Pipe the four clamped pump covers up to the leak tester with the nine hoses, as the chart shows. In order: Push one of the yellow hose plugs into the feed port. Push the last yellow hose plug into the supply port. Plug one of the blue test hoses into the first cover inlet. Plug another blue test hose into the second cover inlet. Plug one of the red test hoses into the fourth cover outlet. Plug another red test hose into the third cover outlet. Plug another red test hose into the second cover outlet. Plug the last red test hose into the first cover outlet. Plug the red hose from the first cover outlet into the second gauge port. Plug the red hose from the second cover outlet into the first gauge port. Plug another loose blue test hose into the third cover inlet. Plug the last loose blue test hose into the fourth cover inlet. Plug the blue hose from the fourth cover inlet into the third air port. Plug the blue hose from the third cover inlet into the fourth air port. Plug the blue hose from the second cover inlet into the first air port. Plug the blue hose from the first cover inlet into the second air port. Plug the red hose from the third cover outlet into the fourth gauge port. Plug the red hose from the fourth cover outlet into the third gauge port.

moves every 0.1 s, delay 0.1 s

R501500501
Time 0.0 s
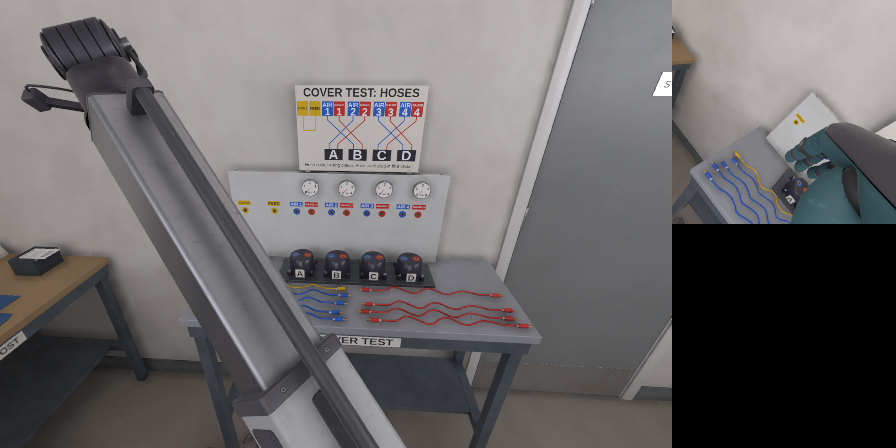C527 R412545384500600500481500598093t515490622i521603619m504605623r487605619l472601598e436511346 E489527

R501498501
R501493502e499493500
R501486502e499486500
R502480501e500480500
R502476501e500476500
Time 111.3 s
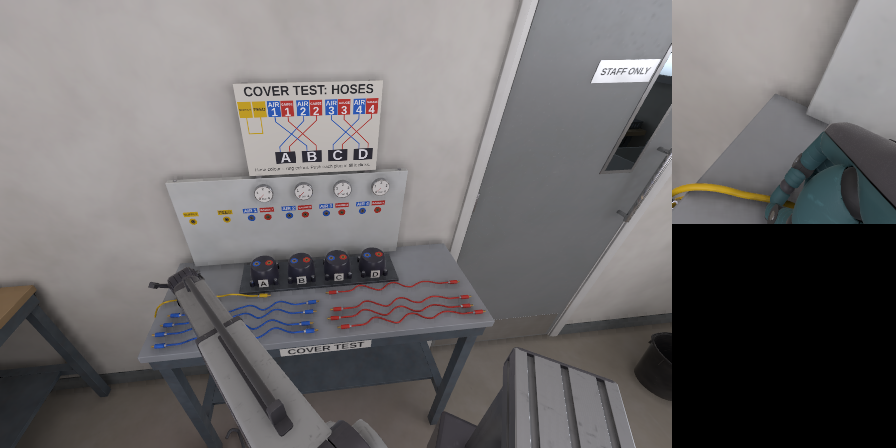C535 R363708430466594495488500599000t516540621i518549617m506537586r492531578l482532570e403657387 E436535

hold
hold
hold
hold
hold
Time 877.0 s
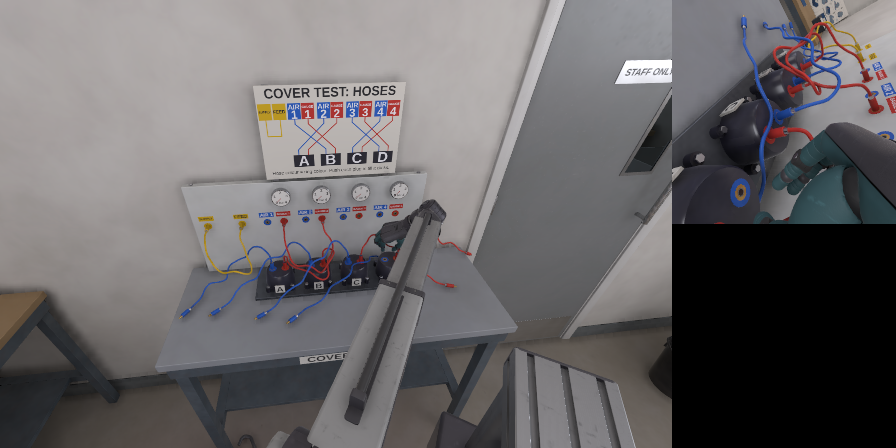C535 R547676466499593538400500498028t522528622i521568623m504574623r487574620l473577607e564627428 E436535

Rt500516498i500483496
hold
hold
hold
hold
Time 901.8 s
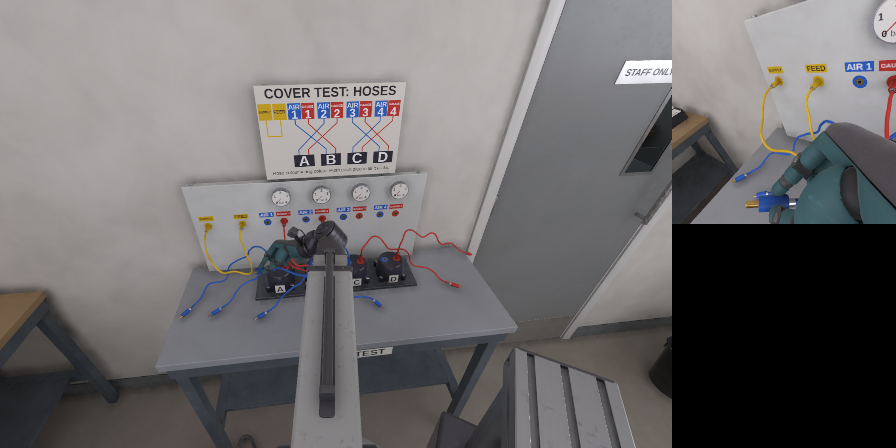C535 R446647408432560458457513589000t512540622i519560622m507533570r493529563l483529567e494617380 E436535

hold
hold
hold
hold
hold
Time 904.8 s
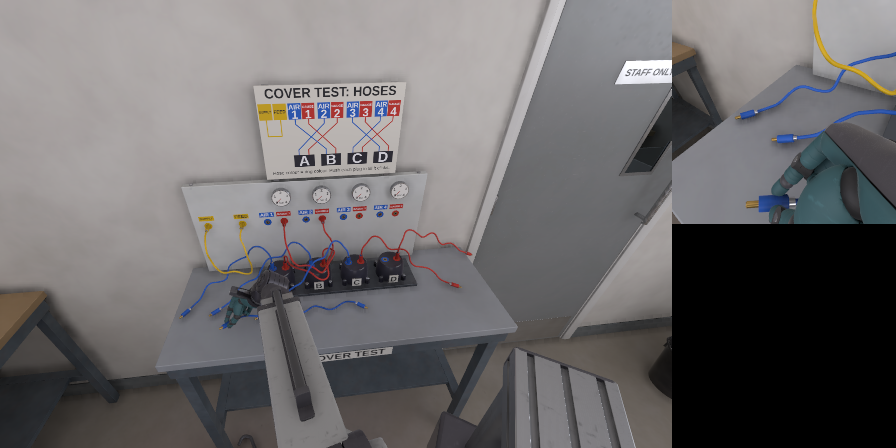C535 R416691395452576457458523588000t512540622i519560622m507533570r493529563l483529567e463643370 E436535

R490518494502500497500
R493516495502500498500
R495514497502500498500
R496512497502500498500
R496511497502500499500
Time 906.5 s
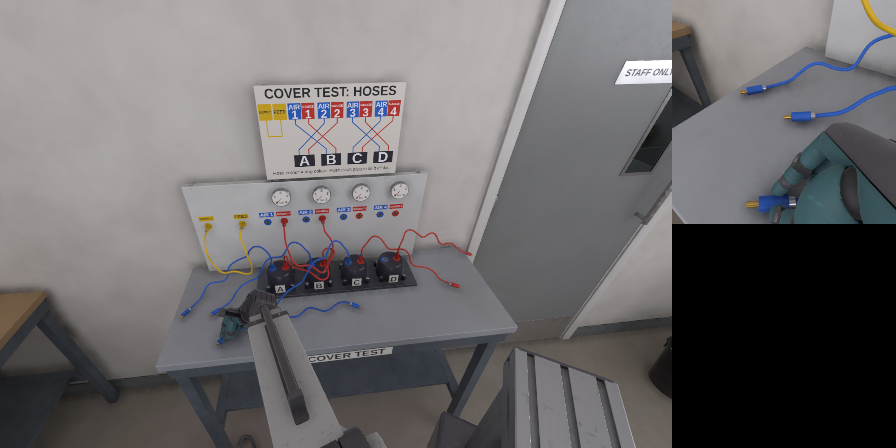C535 R411704391457581461459521589000t511540622i519560622m507533570r493529563l483529567e457652366 E436535

Rt503512496i500489497l500500503
R499499501t499500500i499500500l499500500
Rt500499500i500501500l500500499
R499499501
R499499501500499501500t501500499i501500500l501500499
R499499502t501499499i501501500r500500501
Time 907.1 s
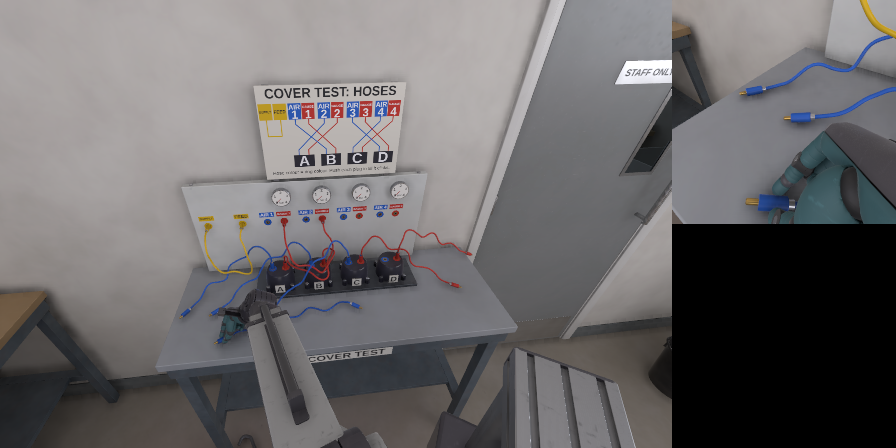C535 R411704392457581461459521589000t511538622i519562622m507533570r492529563l482528567e457652366 E436535

R499496503501499500500t501497499i501503500
R500493505502497501500t501495500i499505500m500500505r500500503l501501501
R503490505503493502500t502493501i497506501m500502509r500500507l500502503
R506489505504490503500t502493501r499500505
R508490505506487504500i497503500m500503509r499502510l501503502
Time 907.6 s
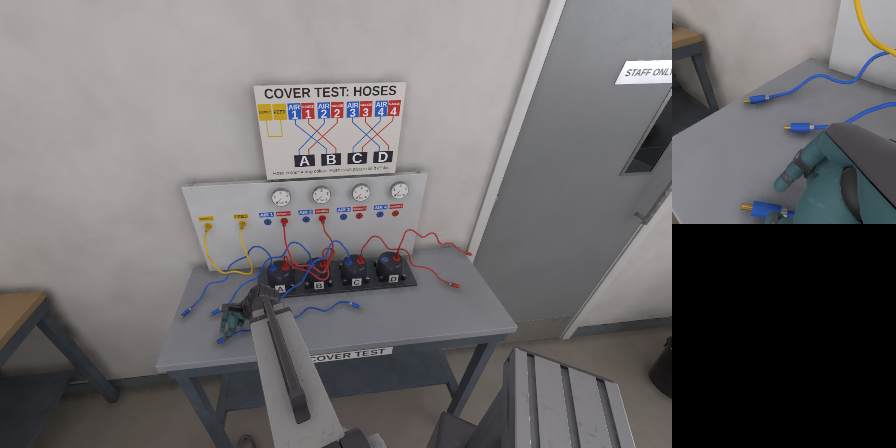C535 R412700394458582461452516586003t513533622i518568623m507533576r492529567l481529569e458650368 E436535

R509492507506485505500t502497500i498500500m500502508l501502501
R509491508507484505500m500502507
R508490508507486506500t501499500i499498500m500501505r500500504l501501500
R505491506506490505500i499498500r500501503
R503494504504493503500i500498500
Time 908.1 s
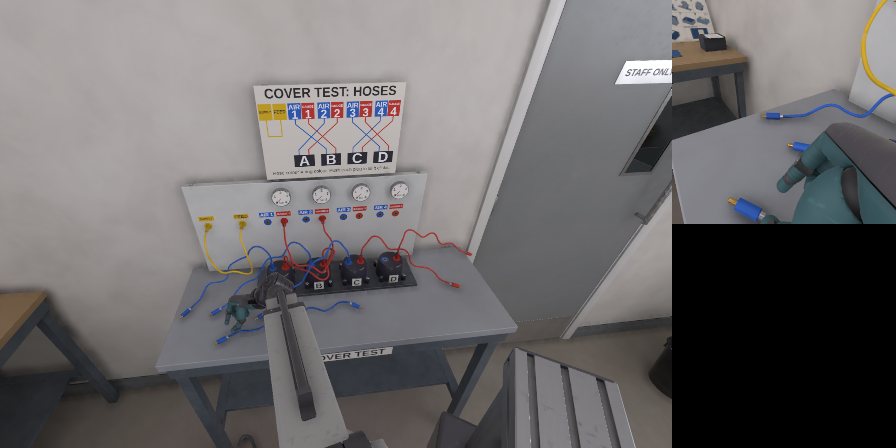C535 R417695397460583460431501572009t515529622i515568623m507536586r492531576l481532570e465649375 E436535

R501497502502496502500r499501502
Ri500499500
hold
hold
R495506497499503501500
R491513494498506502500
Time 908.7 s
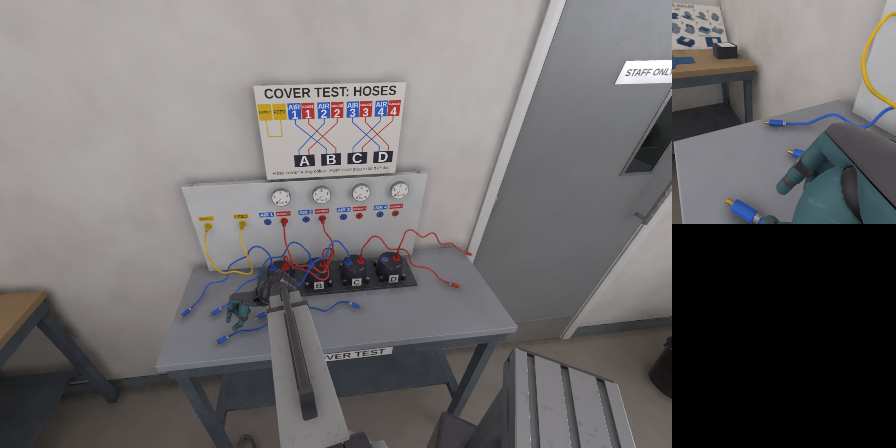C535 R417694398460583461427497568008t515529622i515567623m507536587r491532578l481532570e467649377 E436535

R488518491498508502500
R487520490498508502500
R489518492498506502500
R492515494
R494513496500501500500
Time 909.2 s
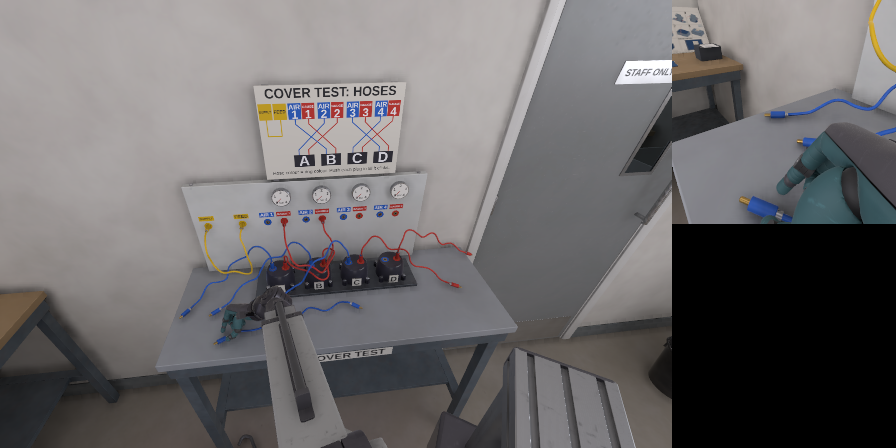C535 R412702394452580463436497577008t515529622i515567623m507536587r491532578l481532570e464657371 E436535

R496511497
R498506499
hold
Rt496497501
Rt495497501
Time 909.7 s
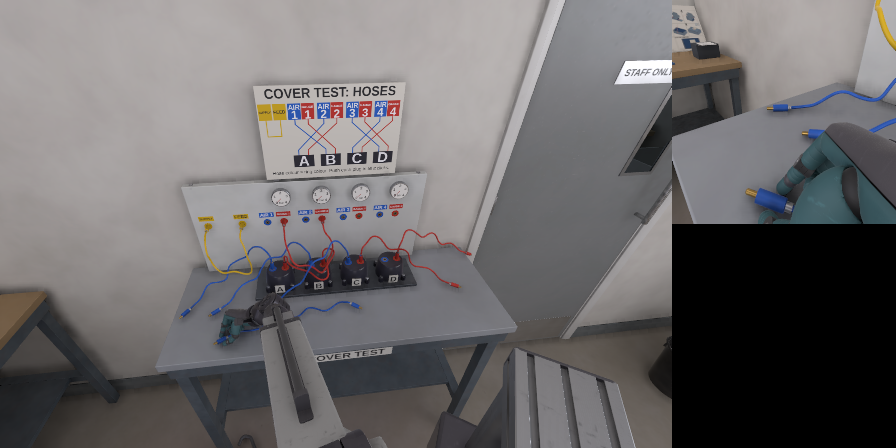C535 R410706392452579463437497577006t519531621i515567623m507536587r491532578l481532570e462660370 E436535

R498503500500500500500t495498501i500498500
R498503500499500501500t496502500i501495499
Ri501495499
R499503500t497503501
Ri500502501
Rt496502501
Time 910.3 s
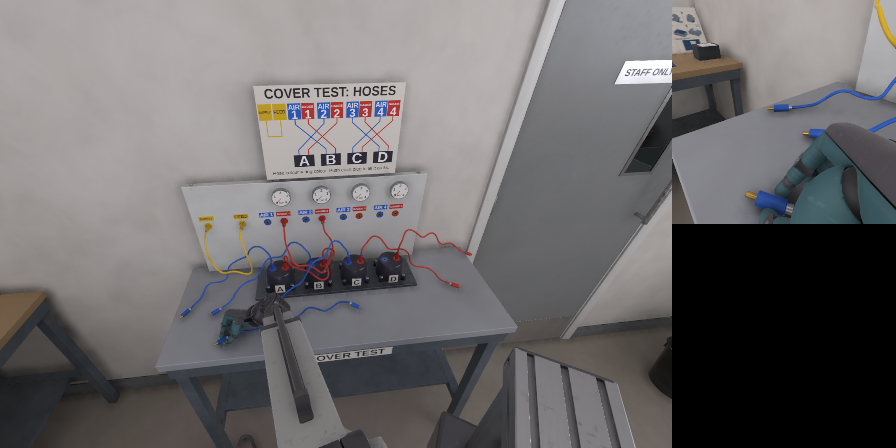C535 R410706392451579462437498577001t519533622i516561622m507536587r491532578l481532570e462660370 E436535

Rt496503500
Rt496503500i500499500
R499504500t496503500i500496499
Rt496503500i500495499
R498503501500500500500t496499500i500499500
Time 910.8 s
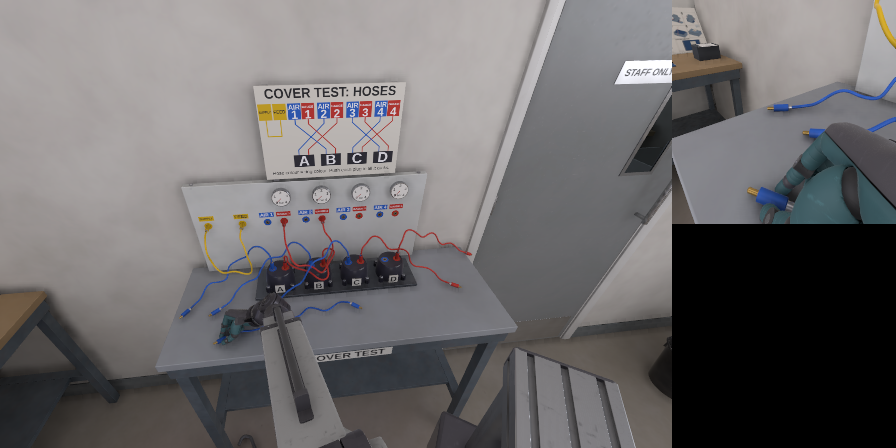C535 R410706392451579462437498577000t519537622i516563622m507536587r491532578l481532570e462660370 E436535

Rt496507497i501491498m500499498r500499498l501500499
Rt498516493i503483495m500498496r500499496l502499497
R499503500t499523489i504477492m500498496l502499496
Rm500498496r500499496l502500496
Rt499521490i503479493m500498496r500499496l502500496
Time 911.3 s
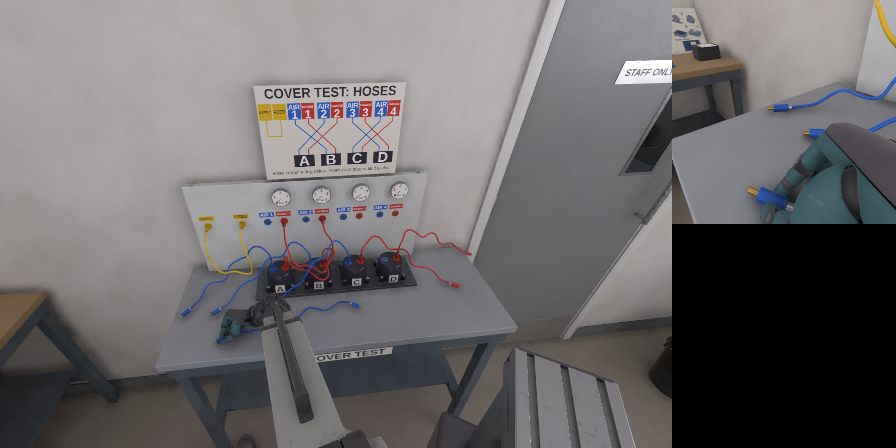C535 R410706392451578462437498577000t519538621i517560622m507534583r491531575l482531567e462660370 E436535

R499499500m500498496r500499496l501500496
R499496501m500499496r500499496l501499496
R500493501t499517492i503482494m500499496r500499496l501499496
R500491500t499510496i502489497m500499496r500499496l501500496
Rt499508497i501492498m500499496r500499496
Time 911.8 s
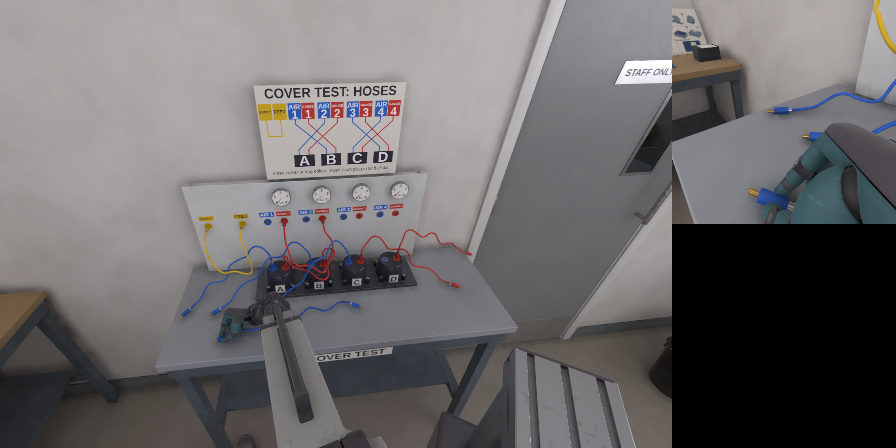C535 R410704392451578462437498577000t518538621i516561622m507532578r491529571l483530561e463659370 E436535

Rm500499496r500500496
R499500501t500508497r500500496l500501498
Rm500500497r500500496
Rt501511496i502489497m500501498
R499498500t502517493i503482495r500500497l501500501
R499496500t502518492i503481494m500501498
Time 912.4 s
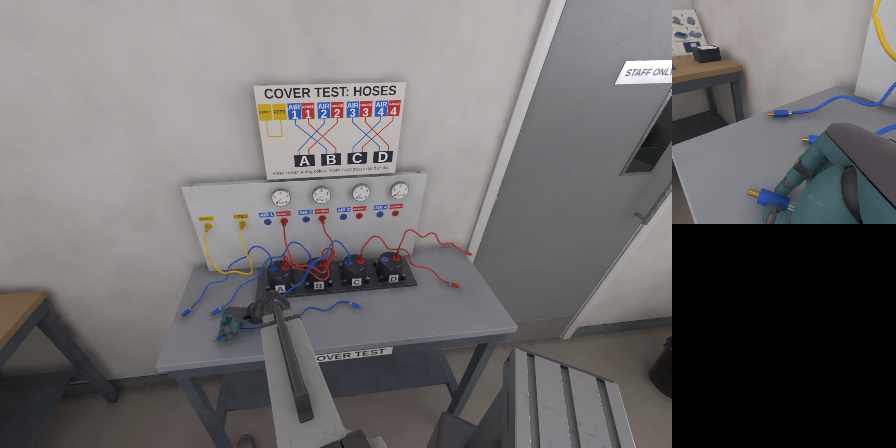C535 R410703392451578462437497577000t517537621i516561622m507531572r492529566l483531557e463658370 E436535

R499495500t502519492
R499496500t501520491i503480493l500500501
R499496500t502520491
R499496501
hold
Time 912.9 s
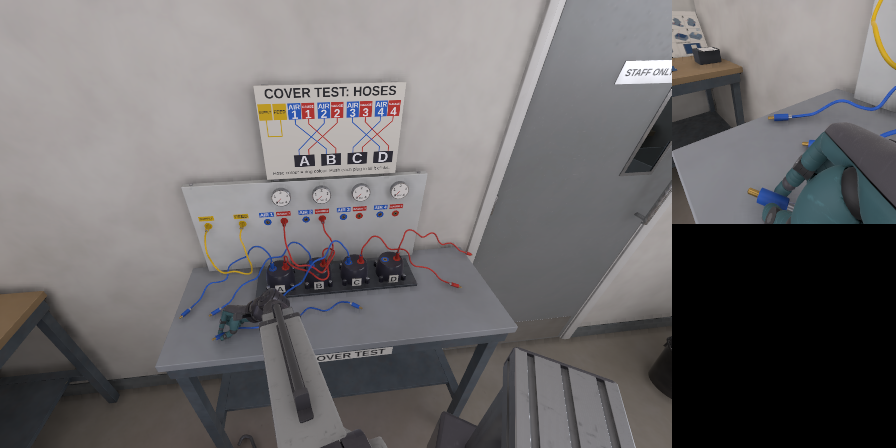C535 R410700392451578462437497577000t518538621i516561622m507533570r492529565l483531557e463656369 E436535

hold
R499500500
hold
Rl502499506
hold
hold
Rl502500506
Rl502500506
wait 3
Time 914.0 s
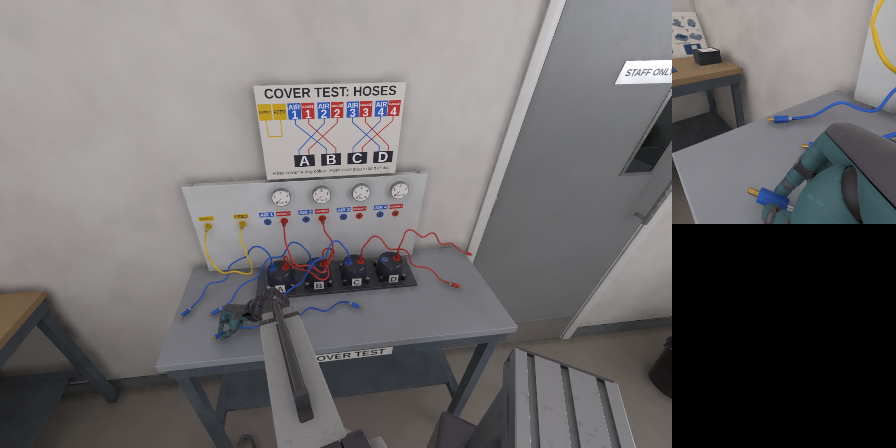C535 R410700392451578462437497577000t518538621i516560622m507533570r492529567l483529562e463655369 E436535

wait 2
R501490506501500500500
R504480512503499500500
R511474521508499500500
R519471527512498500500
R527468529515498500500
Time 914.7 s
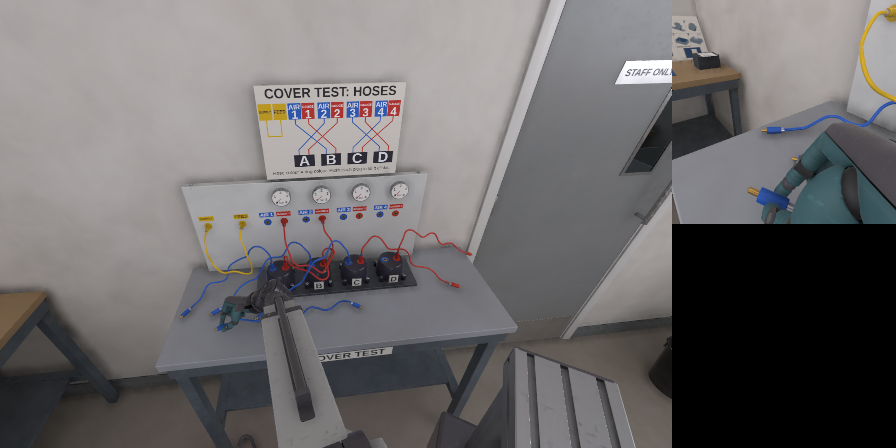C535 R413693397451581466436493576000t518538621i516560622m507533570r492529567l483529563e465650372 E436535

R530466529516497500500
R529463527517497499500
R525461525518497499500
R521459526518497498500
R519459529518496498500
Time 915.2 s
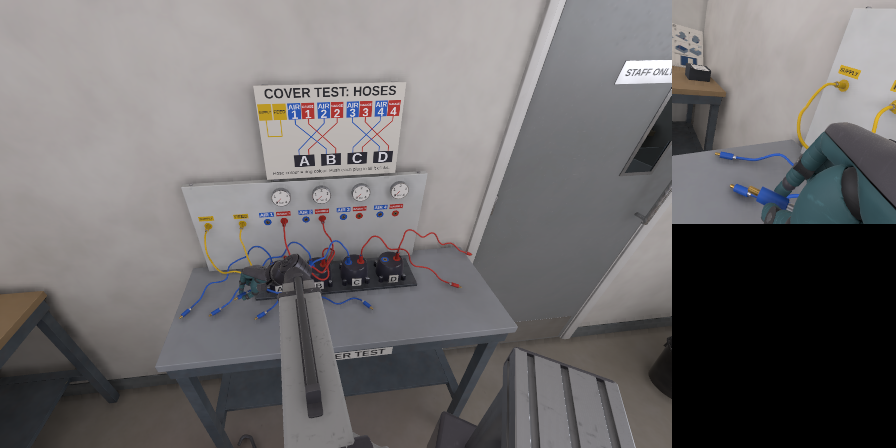C535 R428674412453588489432472568000t519538621i516560622m507533570r492529566l483529563e477636377 E436535

R520461531517497497500
R524465531516498497500
R530468529516499496500
R534471526515499496500
R540474522514500496500
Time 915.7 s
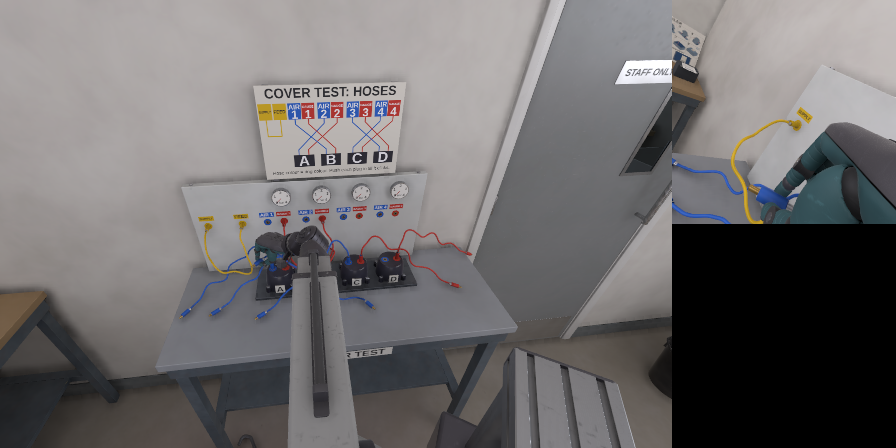C535 R441654429458590514427457553000t519538621i516560622m507533570r492529564l483529565e486621385 E436535

R544479518512502495500
R548487515511503494500
R550493514510502493500
R551499513509502493500
R552502510509502493500
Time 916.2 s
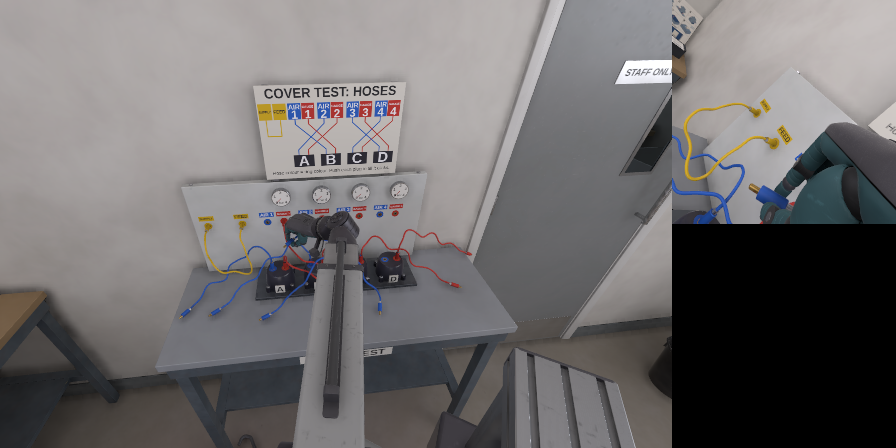C535 R466645439467588535424454545000t520538621i516560622m507533570r492529564l483529565e504615387 E436535

R552502507509501492500
R552500504509501491500
R552496501510501491500
R552492498511501491500
R552490493511501489500
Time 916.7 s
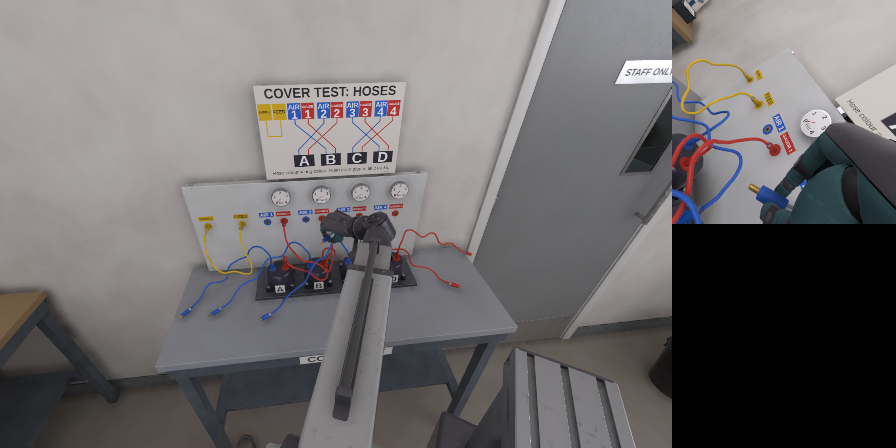C535 R492645443479585549419457540000t520538621i516560622m507533570r492529564l483529565e523614385 E436535

R550490489511501488500
R547496483511500487500
R545504479511498487500
R543517481510495486500
R541526489509494485500
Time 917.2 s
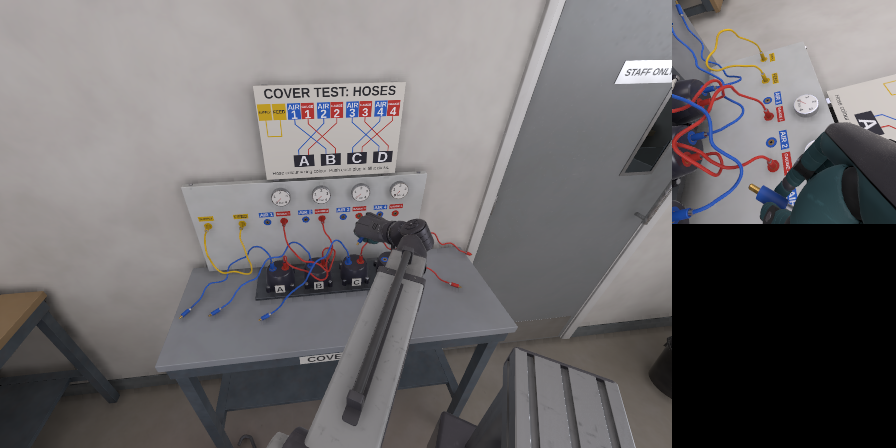C535 R522641436496574567410468530000t520538621i516560622m507533570r492529564l483529565e540613374 E436535

R542526505508494486500
R540522520507493488500
R531523534506491490500
R519524542506489491500
R507526546506488491500
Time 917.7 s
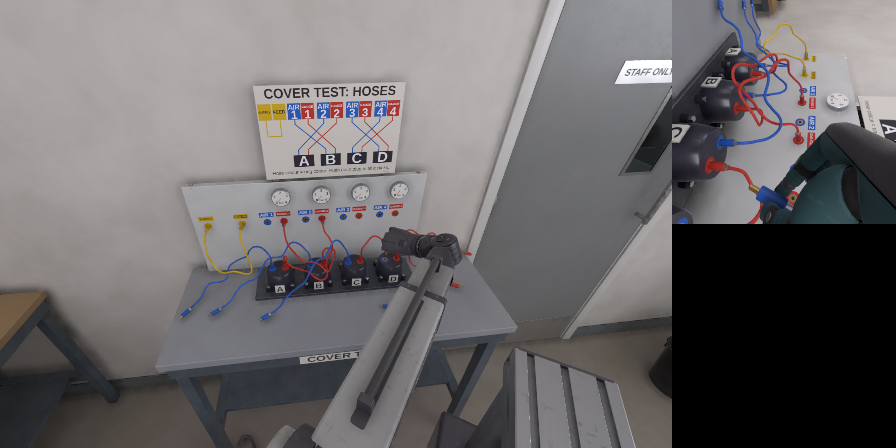C535 R543654442501563578402485514000t520538621i516560622m507533570r492529564l483529565e557623380 E436535

R500527544506487492500
R498528535506489493500
R498528523505491495500
R498526511503493496500
R499522504502495498500
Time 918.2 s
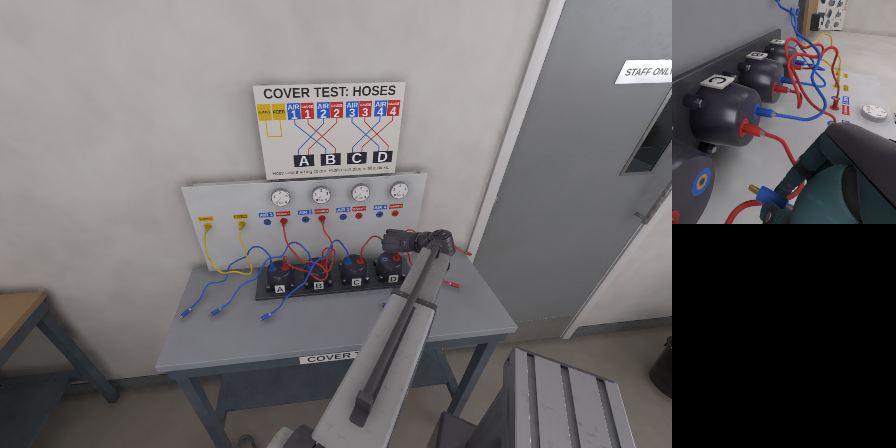C535 R545668462492555583400498492000t520538621i516560622m507533570r492529564l483529565e564636402 E436535

R499512500501498499500
R499504499
hold
hold
hold
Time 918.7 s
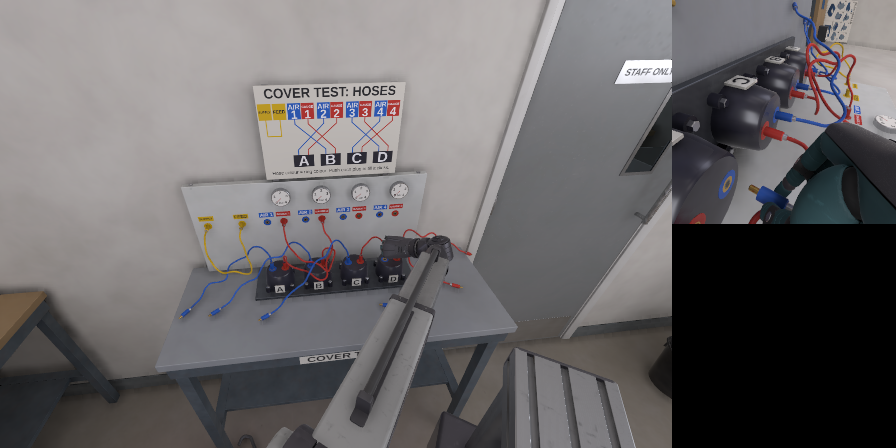C535 R545675463489553584401500488000t520538621i516560622m507533570r492529564l483529565e565641404 E436535

hold
R499498499
hold
hold
R498499500
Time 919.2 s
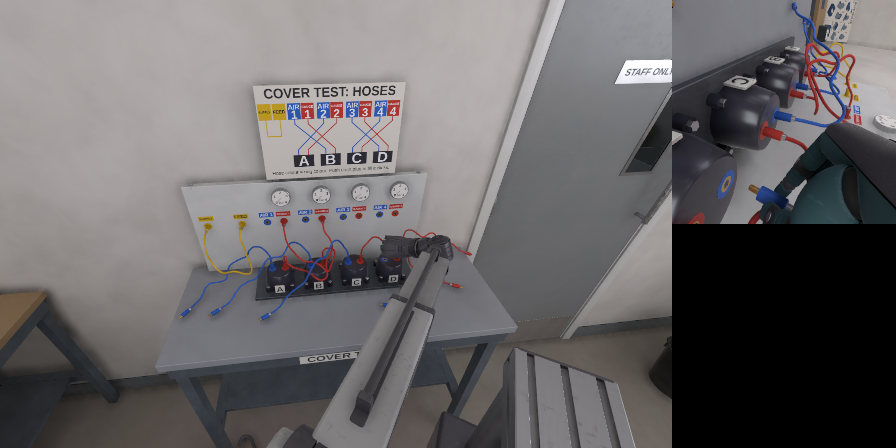C535 R545674463490553584401500488000t520538621i516560622m507533570r492529564l483529565e565641404 E436535

hold
R499499500500500499500
R499500500501500498500
R498501500502500496500
R498501500502500495500
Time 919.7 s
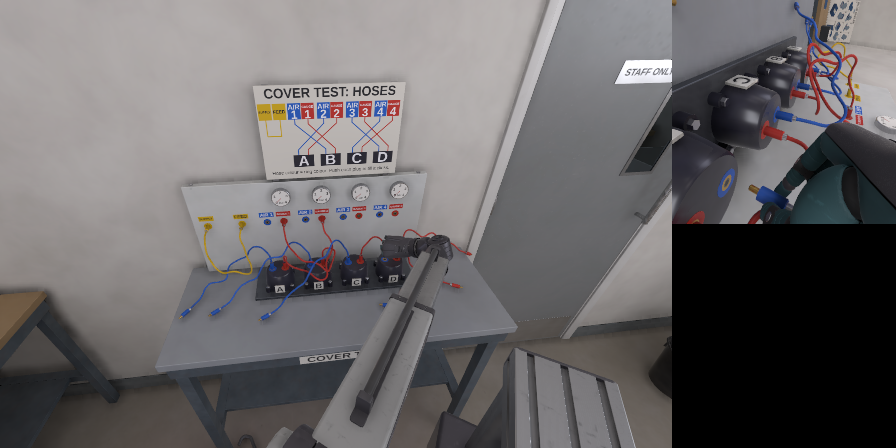C535 R545674463491553584401502488000t520538621i516560622m507533570r492529564l483529565e565641404 E436535

R498501499502500495500
R498501499502500495500
R498502500502500495500
R498501500502500495500
R498501500502500496500
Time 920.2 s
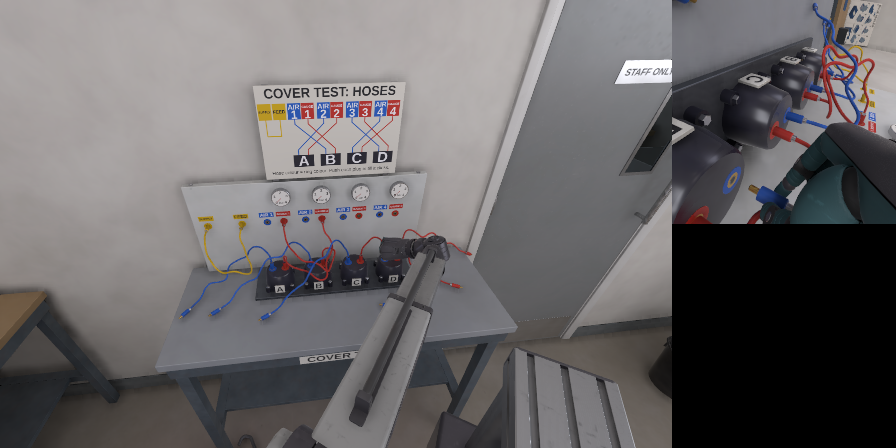C535 R545676463495550586401511488000t520538621i516560622m507533570r492529564l483529565e562640403 E436535

R498500500501500497500
hold
hold
hold
hold
R499504499
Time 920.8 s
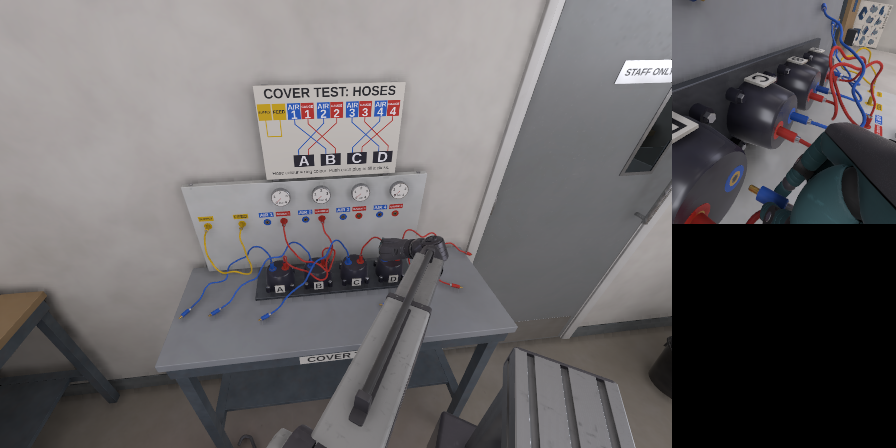C535 R545676463497549587402514488000t520538621i516560622m507533570r492529564l483529565e561640403 E436535

R499509499
R499510500499500500500
R499509500
R499507500
R499505500
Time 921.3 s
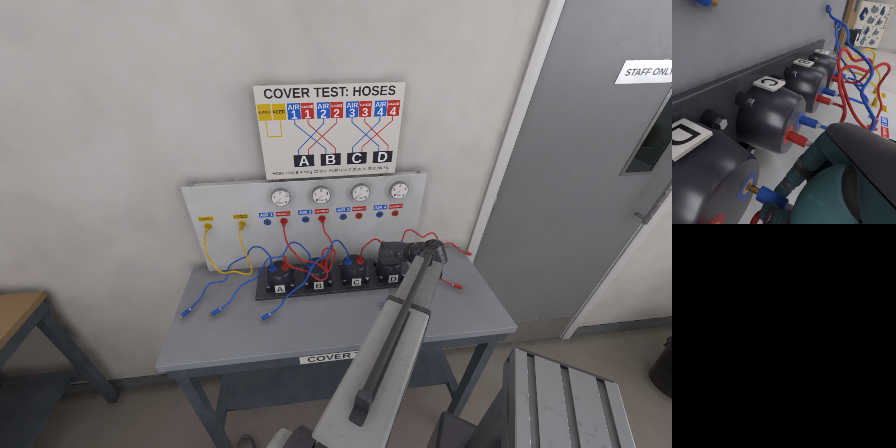C535 R545680463497550587402514488000t520538621i516560622m507533570r492529564l483529565e561643403 E436535

hold
hold
hold
hold
hold
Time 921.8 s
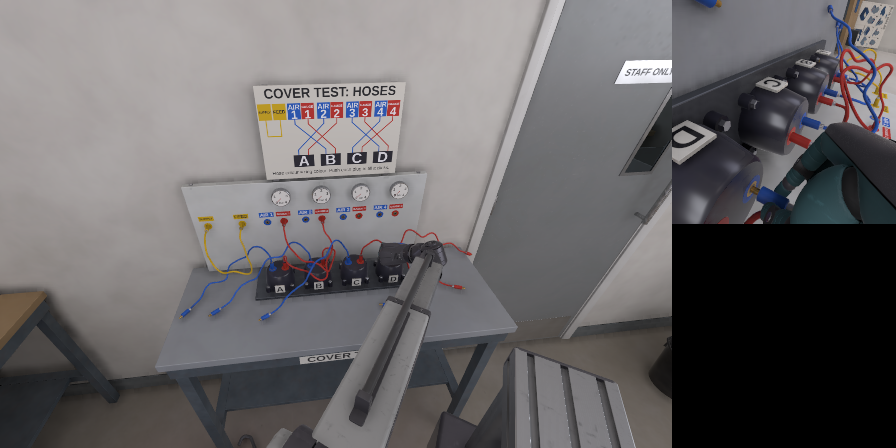C535 R545681463497550587402514488000t519538621i516560622m507533570r492529564l483529565e561645403 E436535

hold
hold
hold
hold
hold
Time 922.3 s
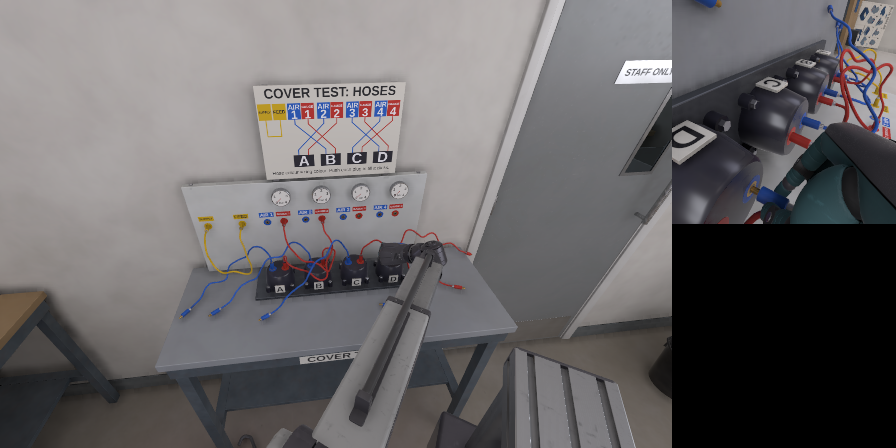C535 R545681463497550587402514488000t519538621i516560622m507533570r492529564l483529565e561644403 E436535

hold
hold
hold
hold
hold
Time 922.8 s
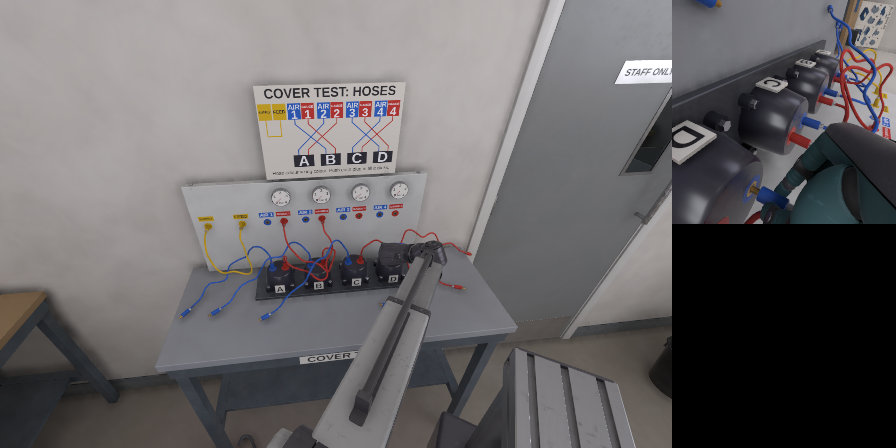C535 R545681463497550587402514488000t519538621i516560622m507533570r492529564l483529565e561644403 E436535

R499502500
R499503500
R500504501
R500505501
R500506501
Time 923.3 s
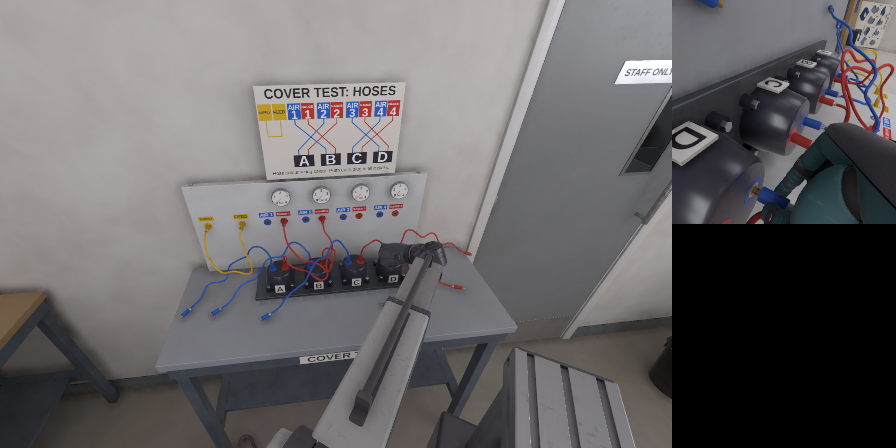C535 R545682463497550587402514488000t519538621i516560622m507533570r492529564l483529565e561645403 E436535

R500506501
R500505502
hold
hold
hold
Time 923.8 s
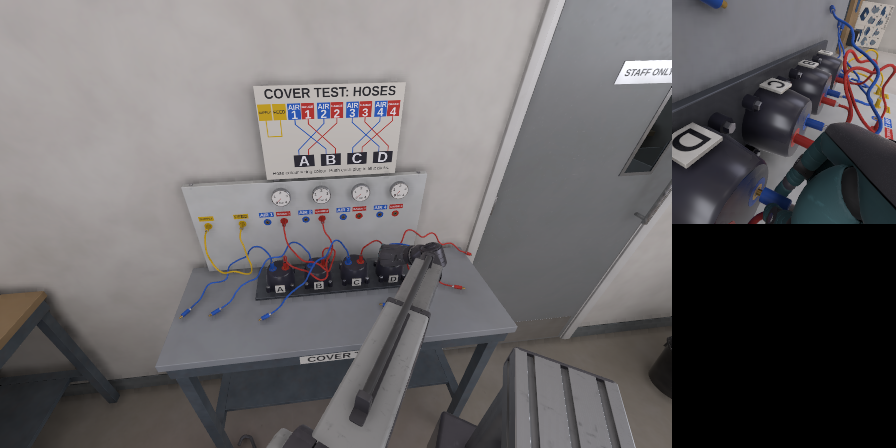C535 R545683463497550587402514488000t517538621i516561622m507533570r492529564l483529565e562646404 E436535

Rt497488501i499507501m499504517r499502514l499502504
Rt497486501i499508501
Rt497485501i499509501
Rt498488501i499505501m500501504r500501503l501501502
Ri500499500m500500501r500501501l501502502
Rt500498500i500498500
